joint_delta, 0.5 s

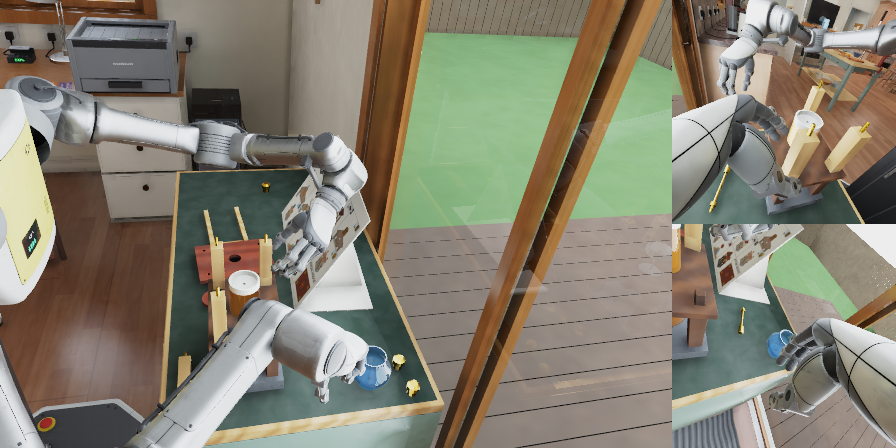R joints 37 66 -33 115 75 -63 2, 623 -298 152, 0 0 -100, 70 71 0, 40, tips 14 22 134, 25 78 136, 7 78 135, -11 44 71. L joints 65 25 -41 75 118 -95 -10, 561 -17 212, -73 -2 -68, -2 100 0, 65, tips 12 -10 134, 26 -91 136, 6 -91 135, -11 -44 71. Torso joints 723. Base. Camera 452 -827 866, 22 79 -57, 97 -21 9

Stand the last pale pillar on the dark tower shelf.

R500501501501500500501501t500500500i500500499m500500500r499500499 L452637527658453525456501t500500500i500500500m500500500r500500500 B500500500
